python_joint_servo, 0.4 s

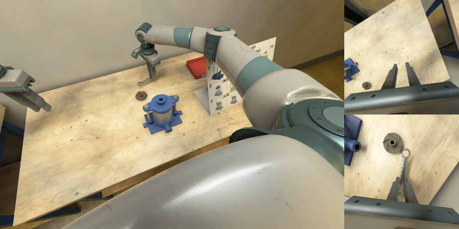R joints 72 26 -83 64 -104 82 116, 736 -224 58, -1 -1 -100, 98 21 -1, 17. L joints 93 47 -94 104 91 -88 -148, 603 269 237, 0 0 -100, 42 91 0, 30. Torso joints 839. Base. Head -28 60. Camera 117 -31 687, 44 -24 -87, -47 -88 0
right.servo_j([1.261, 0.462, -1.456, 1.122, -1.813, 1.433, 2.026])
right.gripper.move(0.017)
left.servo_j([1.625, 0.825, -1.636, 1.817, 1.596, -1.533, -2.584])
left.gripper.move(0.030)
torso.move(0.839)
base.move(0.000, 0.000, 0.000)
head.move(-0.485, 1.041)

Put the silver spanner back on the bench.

right.servo_j([1.231, 0.394, -1.426, 0.985, -1.850, 1.401, 2.432])
right.gripper.move(0.000)
left.servo_j([1.625, 0.826, -1.636, 1.818, 1.596, -1.533, -2.584])
head.move(-0.484, 1.041)
